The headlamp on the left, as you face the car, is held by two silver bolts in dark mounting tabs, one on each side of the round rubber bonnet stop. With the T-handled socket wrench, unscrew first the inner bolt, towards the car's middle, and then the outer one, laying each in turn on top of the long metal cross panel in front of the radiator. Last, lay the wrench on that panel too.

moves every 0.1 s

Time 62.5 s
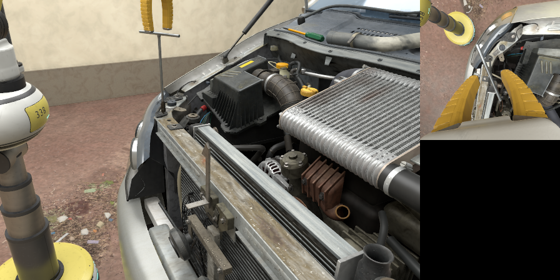C525 R459541542500600500576500565053e352450540

R501500500500557500500
R500500500500559500500
R500500500500557500500
R500500500500558500500
R500500500500558500500
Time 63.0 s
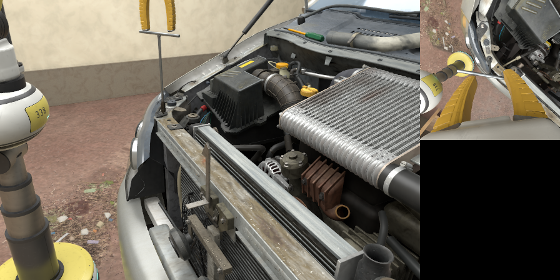C525 R459541542500600500595500468064e352450540

R500500500500557500500
R500500500500556500500
R500500500500558500500
R500500500500558500500
R500500500500558500500
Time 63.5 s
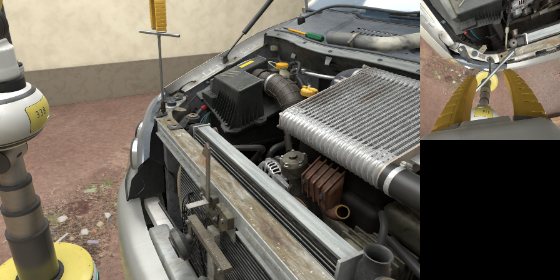C525 R459541542500600500522500402064e352450540

R500500500500558500500
R500500500500558500500
R500500500500557500500
R500500500500557500500
R500500500500558500500
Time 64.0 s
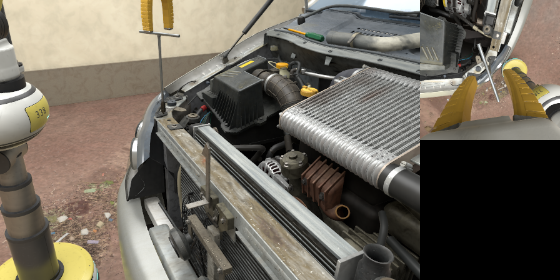C525 R459541542500600500427500431064e352450540

R500500500500557500500
R500500500500557500500
R500500500500556499500
R500500500500557499500
R500500500500558500500
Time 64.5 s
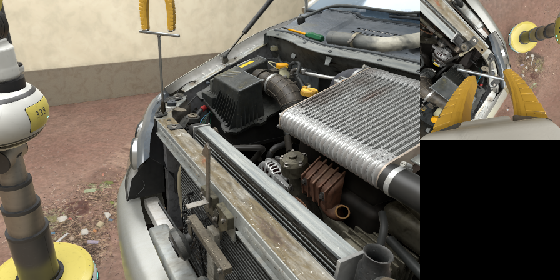C525 R459541542500600500404500526064e352450540

R500500500500558500500
R500500500500556500500
R500502500500554500500
R500513500500543500500
R500522500500524500460
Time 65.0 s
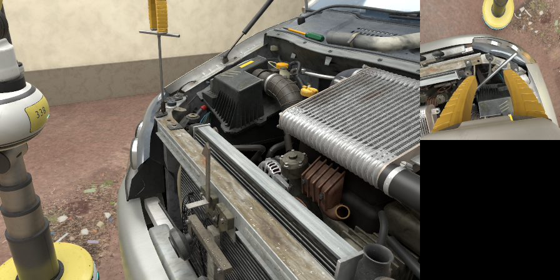C525 R459543541500600500466500594064e353450540

R500518500500490500460
R500507500500460500460
R500500500500445500500
R500499500500442500500
R500500500500441500463
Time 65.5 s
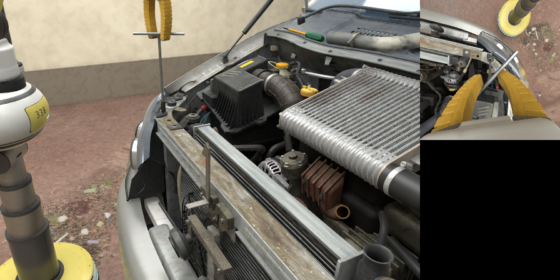C525 R459547541500600500418500558025e354450540

R500500500500441500500
R500500500500442500500
R500500500500441500497
R500500500500442500500
R500499500500443500500
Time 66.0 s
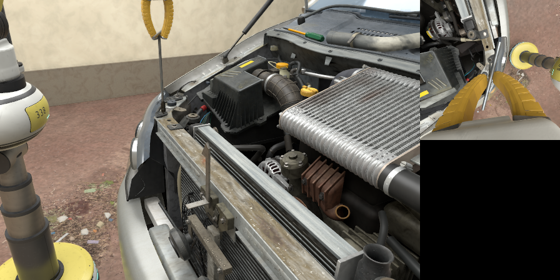C525 R459547542500600500410500457011e354450540

R500499500500443500500
R500500500500442501500
R500500500500441501500
R500500500500442500494
R500500500500443500494
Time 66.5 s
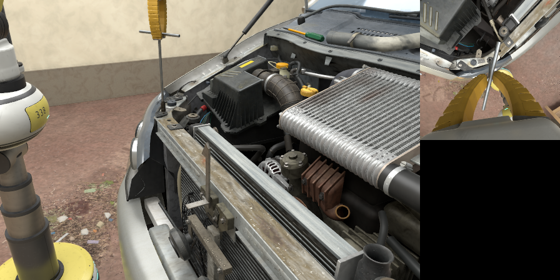C525 R459547542500600500492500400011e354450540

R499500500500443500494
R500500500500442500500
R500499500500441500500
R500499500500441500500
R500499500500442500500
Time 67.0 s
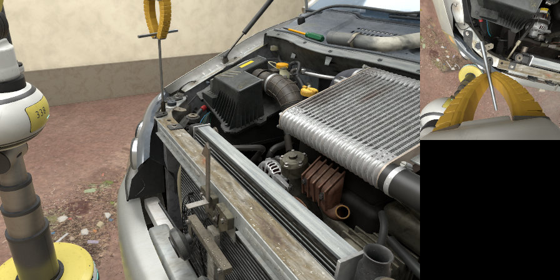C525 R459547541500600500582500443002e354450540

R500499500500442500500
R500499500500441500500
R500499500500441500500
R500499500500441500500
R500499500500442500500
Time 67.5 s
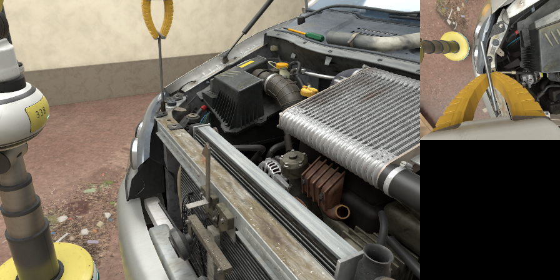C525 R459547541500600500591500541002e354451540

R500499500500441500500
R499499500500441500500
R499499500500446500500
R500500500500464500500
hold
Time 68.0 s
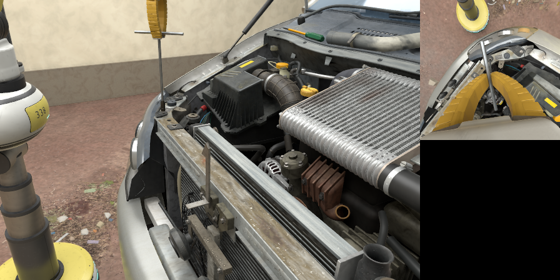C525 R459547541500600500521500598002e354450540

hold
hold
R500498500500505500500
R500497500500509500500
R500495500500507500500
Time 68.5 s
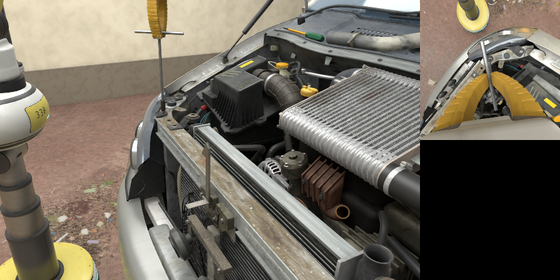C525 R459547541500600500525500597004e354450540

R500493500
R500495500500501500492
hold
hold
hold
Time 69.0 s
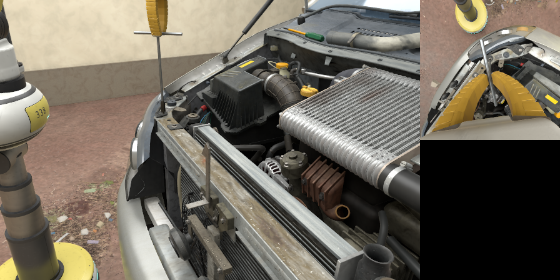C525 R459545541500600500528500596009e353450540

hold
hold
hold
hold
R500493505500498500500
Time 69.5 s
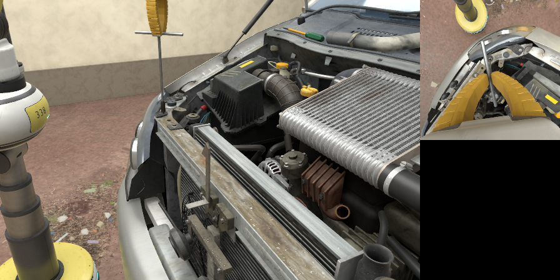C525 R459545541500600500528500596006e353450540

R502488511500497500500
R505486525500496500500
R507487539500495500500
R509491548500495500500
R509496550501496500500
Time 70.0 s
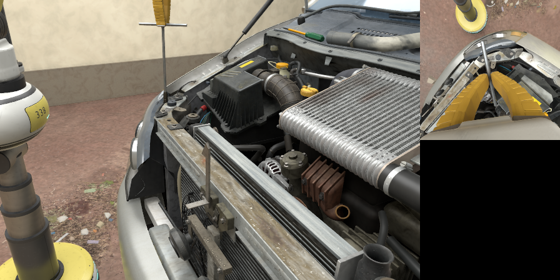C525 R462539556500600499521501598005e355451544

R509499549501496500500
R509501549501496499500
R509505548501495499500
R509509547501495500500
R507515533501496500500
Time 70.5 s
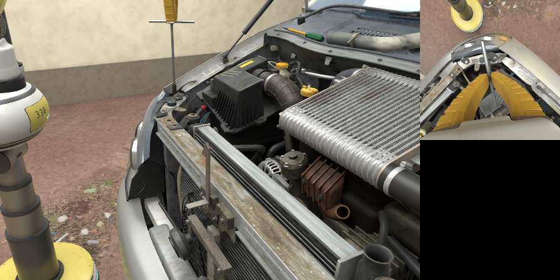C525 R467540581500600499513501599005e362455552

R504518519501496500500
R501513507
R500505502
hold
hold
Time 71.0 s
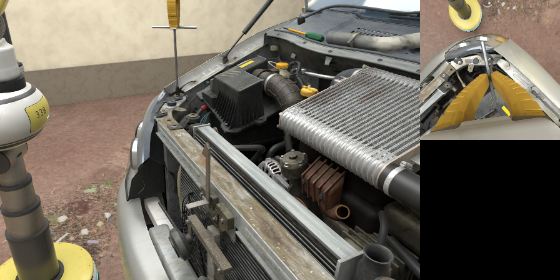C525 R468546587500600500510500600005e365457554

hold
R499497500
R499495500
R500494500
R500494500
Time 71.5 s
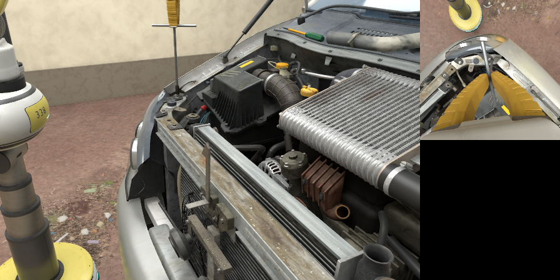C525 R468544587500600500510500600005e364456554

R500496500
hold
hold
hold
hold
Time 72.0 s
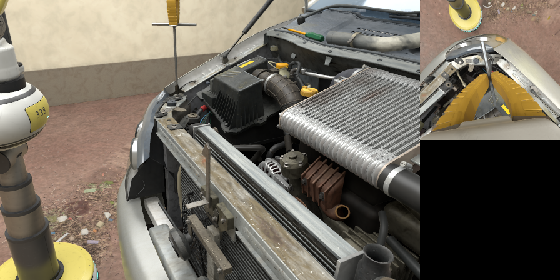C525 R468543587500600500510500600005e364456554

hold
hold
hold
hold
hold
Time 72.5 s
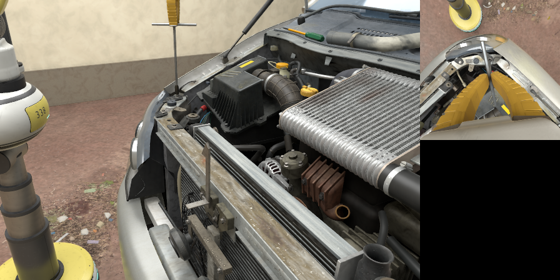C525 R468543587500600500510500600005e364456554

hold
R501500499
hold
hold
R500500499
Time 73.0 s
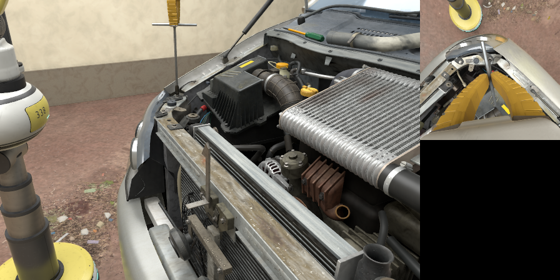C525 R468543586500600500510500600005e364456554

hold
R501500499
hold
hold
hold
